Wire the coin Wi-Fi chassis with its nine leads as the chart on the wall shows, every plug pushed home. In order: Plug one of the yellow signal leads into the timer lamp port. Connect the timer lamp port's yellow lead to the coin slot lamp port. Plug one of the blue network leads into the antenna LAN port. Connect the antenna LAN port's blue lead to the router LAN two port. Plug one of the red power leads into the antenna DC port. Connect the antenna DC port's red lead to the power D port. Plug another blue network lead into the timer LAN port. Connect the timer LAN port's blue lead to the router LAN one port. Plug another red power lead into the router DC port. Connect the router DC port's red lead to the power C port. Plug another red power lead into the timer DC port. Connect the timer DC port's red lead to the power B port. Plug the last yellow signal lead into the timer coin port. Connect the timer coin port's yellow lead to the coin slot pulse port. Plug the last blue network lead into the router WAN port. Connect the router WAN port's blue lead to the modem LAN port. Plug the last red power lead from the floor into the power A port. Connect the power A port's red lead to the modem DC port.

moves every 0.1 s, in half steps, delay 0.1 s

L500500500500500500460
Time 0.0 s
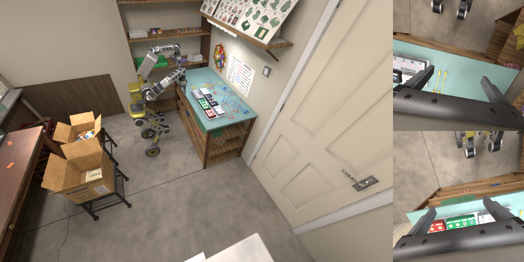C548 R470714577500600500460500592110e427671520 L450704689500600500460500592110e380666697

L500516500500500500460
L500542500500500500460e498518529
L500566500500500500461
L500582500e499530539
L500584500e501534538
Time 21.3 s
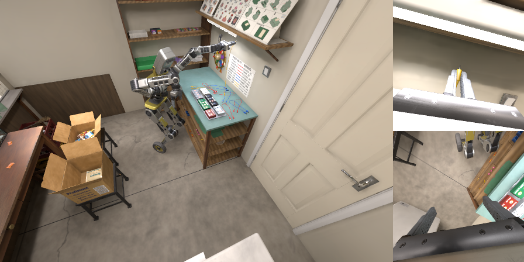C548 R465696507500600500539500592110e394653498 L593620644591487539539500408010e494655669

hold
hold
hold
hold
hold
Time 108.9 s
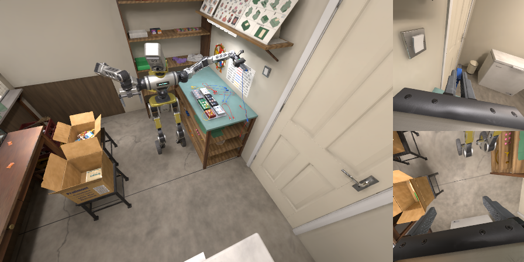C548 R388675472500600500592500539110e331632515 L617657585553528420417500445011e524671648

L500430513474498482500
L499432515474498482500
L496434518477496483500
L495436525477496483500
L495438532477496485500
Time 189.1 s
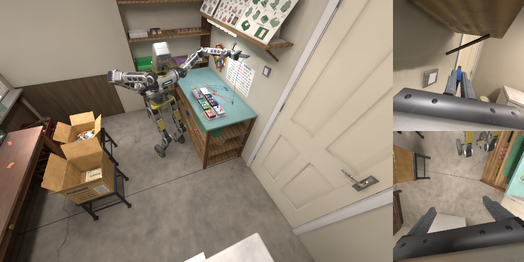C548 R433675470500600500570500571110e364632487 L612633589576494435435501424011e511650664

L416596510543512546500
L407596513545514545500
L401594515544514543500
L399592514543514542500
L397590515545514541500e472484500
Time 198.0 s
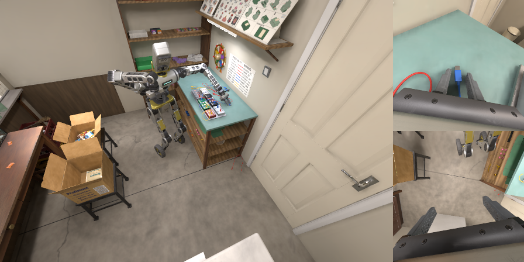C548 R433675470500600500570500571110e364632487 L601768600560564452438500422035e520694664

hold
L500500500500500500465
hold
hold
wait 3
L499470498501500502500
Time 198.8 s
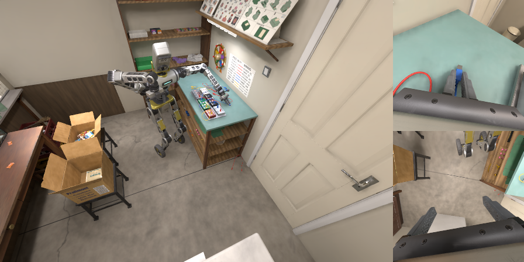C548 R433675470500600500570500571110e364632487 L601768600560564452438500422014e520694664

L497438497501498504500
L489416493505496507500
L482408487509494514500
L477400483513490519500
L472402481517488522500
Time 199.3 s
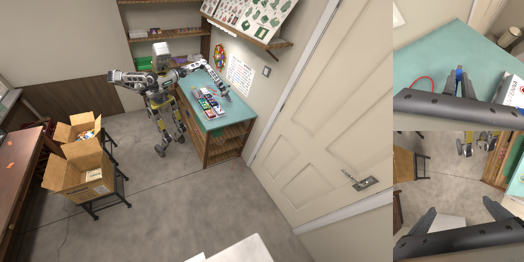C548 R433675470500600500570500571110e364632487 L599751599557570457440500420014e520681666

L468420478516488526500
L466442476517488528500
L464456477517486530500
L459472475519482534500
L452486469519480540500
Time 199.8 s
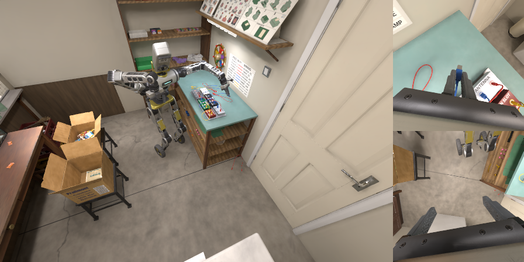C548 R433675470500600500570500571110e364632487 L589731593542587475450500413014e522689663

L446492463520478544500e547552402
L440494460522478547500e544516405
L440496458521478550500e538494413
L442498460516478549500e531476429
L442498460512480549500e524460449
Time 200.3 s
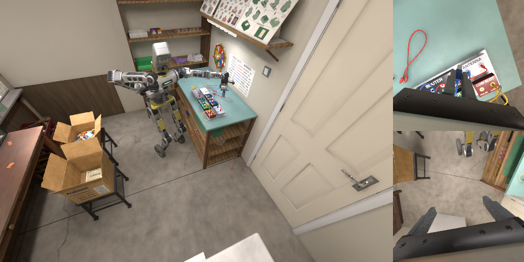C548 R433676470500600500570500571110e364632487 L574728583505600498469500405014e533701639

L440500460511478552500e520448456
L439498461511476552500e515452460
L440496458507476553500e511468460
L442498460504478552500e506486464
L448498464502480546500e504498471
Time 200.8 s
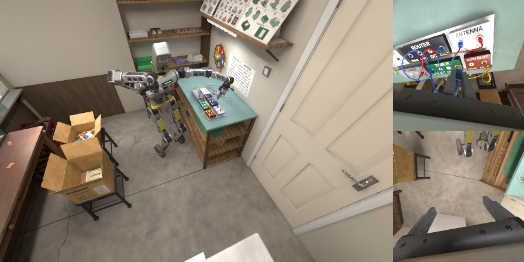C548 R433675470500600500570500571110e364632487 L558728572457590504490500400014e538690626

L461498474500486534500e504498482
L481498488500494517500
hold
L500500500
hold
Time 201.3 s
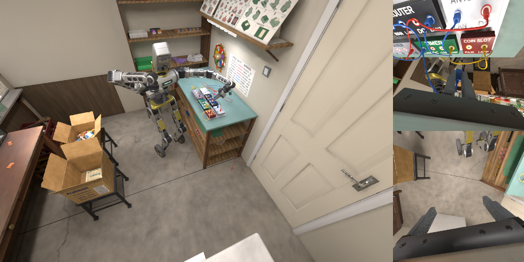C548 R433675470500600500570500571110e364632487 L549727567435576500501500400014e539689622

hold
hold
B500500503
B500500514
B500500530
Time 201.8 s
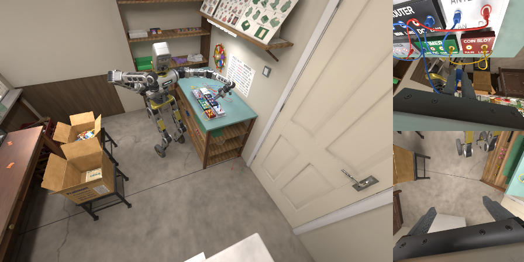C548 R434675470500600500570500572110e365632487 L550727567435576500501500400014e539689622

R503500501 B500500545
L501500502 B500500557
L501500502 B500500564
L501500502 B500500566
B500500563
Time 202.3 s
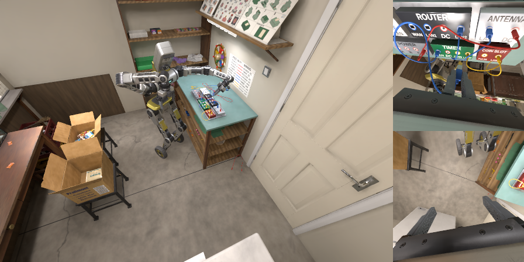C548 R457676476500600500554500584110e389632478 L550727595437576486521500402014e527689650

R500500500 B500500557
B500500546
B500500532
L499500498 B500500515
R497500497 L500500496
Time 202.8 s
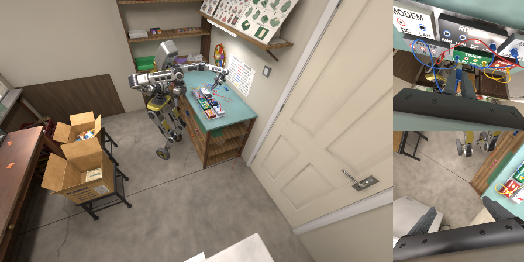C548 R475675484500600500539500592110e405632475 L547727618440576475538500407014e516689665

hold
hold
R501500502
hold
hold
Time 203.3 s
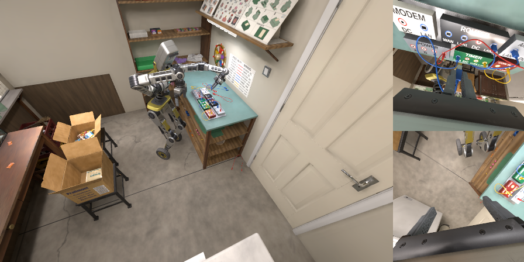C548 R475675484500600500538500592110e405632475 L547727618440576475538500408014e516689665

hold
hold
hold
hold
hold
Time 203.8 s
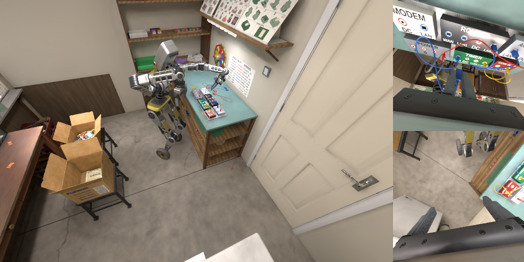C548 R475675484500600500538500592110e405632475 L547727618440576475538500408014e516689665

hold
L499530498e500502500
L497562499e500510500
L497580499e497524499
L500586500e498530494
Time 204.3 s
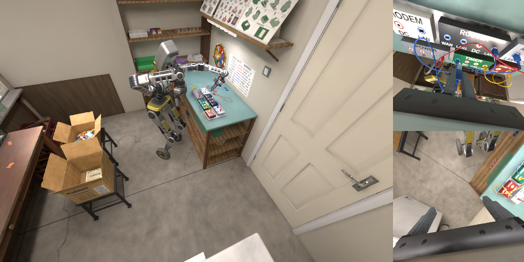C548 R475675484500600500538500592110e405632475 L546734617440576476538500408014e516690665

L500578500e499526492
L500560500
L500534500
L500512500
hold
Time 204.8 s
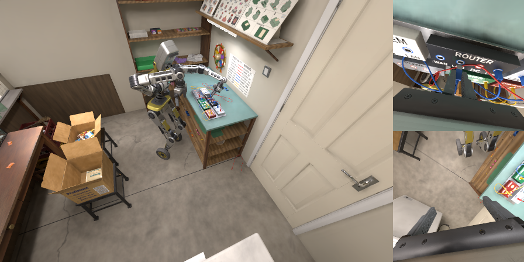C548 R476675484500600500538500592110e405632475 L546752617440576475538500408014e516696663

L500500500
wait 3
L500502500
L501506502498502501500
L501506502
L500506500500500500500
L499510498
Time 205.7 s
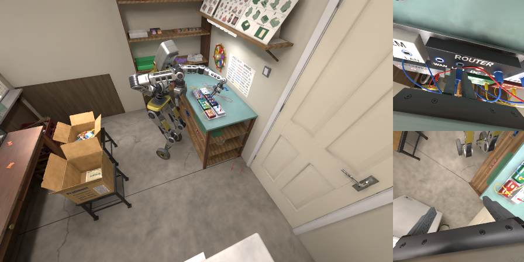C548 R475675484500600500538500592110e405632475 L546753618439576475537500407014e516697662

L500514500
L500516500
L500520500
L500520500
L500522500
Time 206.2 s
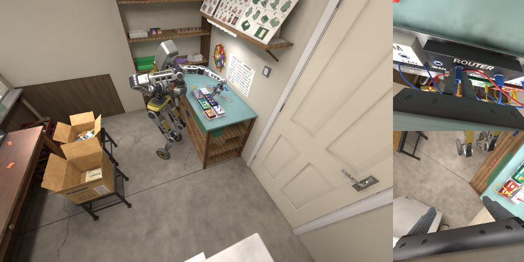C548 R475675484500600500538500592110e405632475 L546756617439575475537500407014e516698661

L500522500
hold
L500508500
L500504500
L500502500
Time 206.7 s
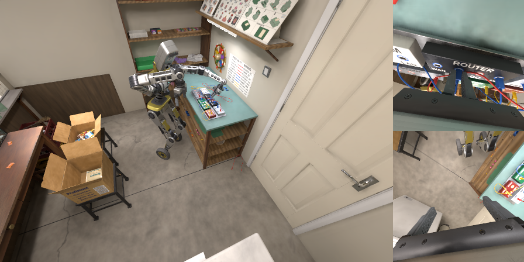C548 R475676484500600500538500592110e405632475 L546757617439575475538500407014e517699661

hold
hold
L500502500499500498515
hold
hold
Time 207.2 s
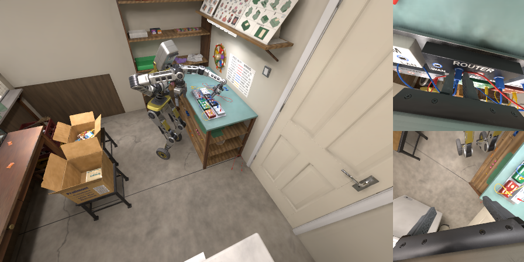C548 R475675484500600500538500592110e405632475 L546757617440576475537499407029e516699661

hold
L503488501504500492500
L505466502509500479500
L508446504515500465500
L508434504519498454500
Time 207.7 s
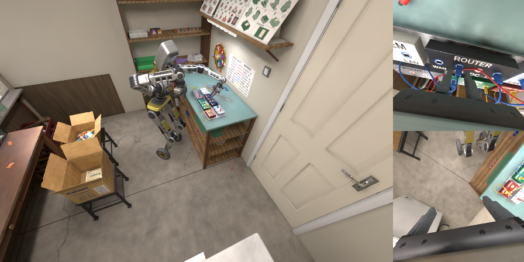C548 R476675484500600500538500592110e405632475 L547752618449583479537500407029e515696665

L510430509522492449494
L512432515524484450500
L513444523523474457500
L514462531521462464500
L514476537519452472500
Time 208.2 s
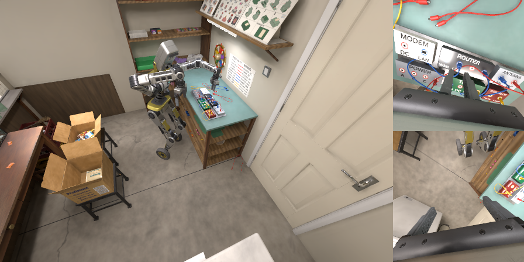C548 R475675484500600500538500592110e405632475 L550735622492600495552500415023e508685678

L515486539519448476500
L513492542522448479500
L512496543525448482500
L512496543526448484500
L512498543527448486500
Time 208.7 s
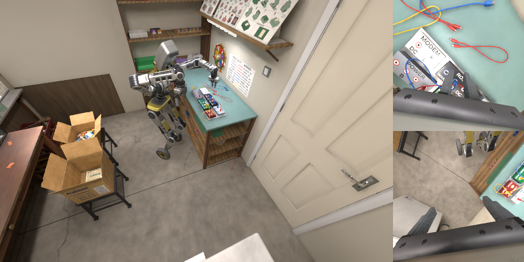C548 R475675484500600500538500592110e405632475 L554732635512597521589499454023e505683681

L512500543528448490500
Re500500500 L512500543530448493500e522494473
L511502541530448495500e523492470
L508504540529448498500e527488462
L506512540530448502500e527482458
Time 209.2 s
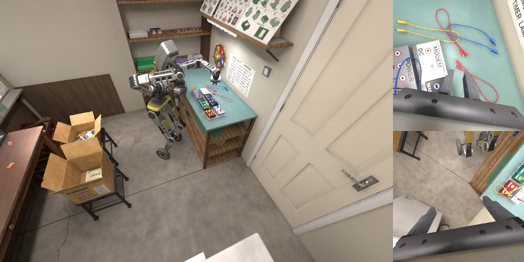C548 R475675484500600500538500592110e405632475 L557732645502588548600499498023e510682676

L506518538532448505500e529480451
L507532536529448509500e533484439
L506550534528448511500e535502427
L506568528525456510500e532534426
L504586518518466508500
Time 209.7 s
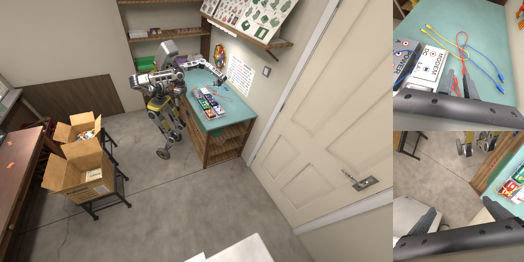C548 R475675484500600500538500592110e405632475 L559741655467570563589500546023e518679660

L502586510510480505500
L500574506504492500500
L501550502500498500500
L500522500
hold
